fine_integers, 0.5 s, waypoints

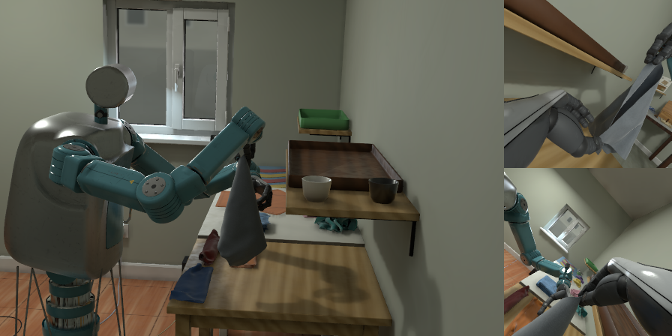R 538 -72 392, 3 53 -85, 4 85 53, 0, tips 13 42 126, 20 50 125, 4 48 126. L 544 29 223, -37 -85 -38, -92 40 0, 29, tips 15 -25 124, 21 -68 125, 4 -69 125. Base. Camera 614 -1772 710, -4 98 -21, 100 4 4
53809,-7235,39212,794,30028,8603,0,1295,4242,12551,1995,4982,12539,433,4774,12617,54361,2871,22267,11175,-17038,7456,2855,1475,-2512,12390,2089,-6850,12506,390,-6883,12514,0,0,0

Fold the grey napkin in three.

53811,-7250,39213,776,30029,8603,0,1710,6742,11591,1943,3446,11900,477,4052,12199,53893,1232,21702,10634,-17569,6856,2877,1463,-2501,12388,2086,-6906,12508,391,-6803,12511,0,0,0
